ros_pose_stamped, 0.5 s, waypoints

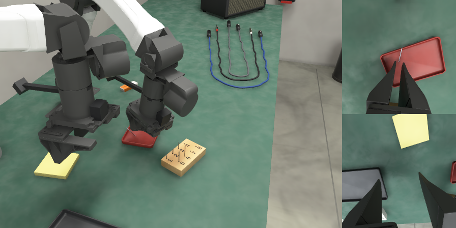R 270 13 114, 2 -3 -100, -10 99 -3, 75. L 314 212 39, -22 6 -97, 38 93 -3, 13. Camera 632 -357 523, -29 77 -57, 93 36 1
right_pose: {position: {x: 0.2700, y: 0.0132, z: 0.1143}, orientation: {x: -0.052, y: 0.998, z: -0.016, w: 0.010}}
right_gripper: {position: 0.0750}
left_pose: {position: {x: 0.3140, y: 0.2117, z: 0.0393}, orientation: {x: -0.193, y: -0.974, z: -0.008, w: 0.115}}
left_gripper: {position: 0.0128}

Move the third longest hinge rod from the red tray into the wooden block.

right_pose: {position: {x: 0.2698, y: 0.0132, z: 0.1142}, orientation: {x: -0.052, y: 0.998, z: -0.016, w: 0.010}}
left_pose: {position: {x: 0.3087, y: 0.2147, z: 0.0173}, orientation: {x: -0.185, y: -0.975, z: -0.014, w: 0.123}}
left_gripper: {position: 0.0124}
